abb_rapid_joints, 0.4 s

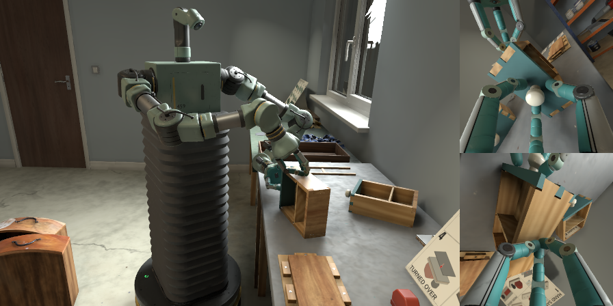R joints 73 -2 -71 71 89 -79 23, 582 188 990, 23 52 -82, 32 75 57, 0, tips 0 -1 142, 6 8 147, -5 8 147. L joints 43 54 -104 117 -41 -85 -143, 478 214 901, 97 -22 0, -21 -93 -28, 36, tips 0 26 146, 22 -13 146, -23 -13 146. Torso joints 409. Base. Camera 1309 -467 1365, -84 45 -31, 47 88 1
T_ROB_R: MoveAbsJ [73.3,-1.6,-70.6,70.7,89.2,-79.4,22.9], vmax, fine, tool0;
T_ROB_R: g_MoveTo 0.0;
T_ROB_R: Set_thumb [0.0,-0.7,142.4];
T_ROB_R: Set_index [5.9,7.6,146.7];
T_ROB_R: Set_middle [-4.7,8.2,147.2];
T_ROB_L: MoveAbsJ [42.5,54.0,-104.4,117.3,-41.0,-84.8,-142.6], vmax, fine, tool0;
T_ROB_L: g_MoveTo 36.4;
T_ROB_L: Set_thumb [0.0,26.1,146.4];
T_ROB_L: Set_index [22.3,-12.6,146.1];
T_ROB_L: Set_middle [-23.2,-13.4,146.1];
Set_torso [408.9];
Set_base [0.0,0.0,0.0];

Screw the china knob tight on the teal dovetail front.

T_ROB_R: MoveAbsJ [72.9,-2.0,-70.9,69.7,89.1,-79.5,22.4], vmax, fine, tool0;
T_ROB_R: Set_thumb [0.0,4.6,139.0];
T_ROB_R: Set_index [-8.3,-4.5,136.0];
T_ROB_R: Set_middle [9.8,-4.9,135.6];
T_ROB_L: MoveAbsJ [34.2,54.9,-93.0,117.3,-44.8,-77.4,-94.9], vmax, fine, tool0;
T_ROB_L: g_MoveTo 36.7;
T_ROB_L: Set_thumb [0.0,26.4,146.5];
T_ROB_L: Set_index [22.2,-12.4,145.8];
T_ROB_L: Set_middle [-23.0,-13.3,146.1];
Set_base [-0.1,0.0,0.0];
